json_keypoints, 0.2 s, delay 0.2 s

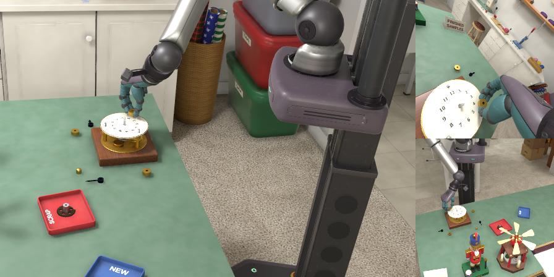R 516 -58 98, 0 1 -100, 73 -69 0, 14, tips 12 31 124, 23 58 125, 7 61 124, -10 42 56, -22 41 51. Base. Camera 260 1416 977, 2 -84 -54, -99 -9 11
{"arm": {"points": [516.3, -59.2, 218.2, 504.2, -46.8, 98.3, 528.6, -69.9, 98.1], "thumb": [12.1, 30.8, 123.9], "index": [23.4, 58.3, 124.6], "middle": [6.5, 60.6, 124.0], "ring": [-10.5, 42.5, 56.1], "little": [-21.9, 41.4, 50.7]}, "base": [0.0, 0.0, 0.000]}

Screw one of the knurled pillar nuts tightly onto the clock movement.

{"arm": {"points": [518.8, -58.2, 218.7, 521.0, -48.2, 98.7, 516.6, -67.7, 98.6], "thumb": [19.1, 52.4, 116.9], "index": [21.5, 49.7, 121.3], "middle": [6.3, 54.4, 121.3], "ring": [-10.2, 42.3, 56.3], "little": [-21.5, 41.4, 50.6]}, "base": [0.0, -0.1, 0.000]}
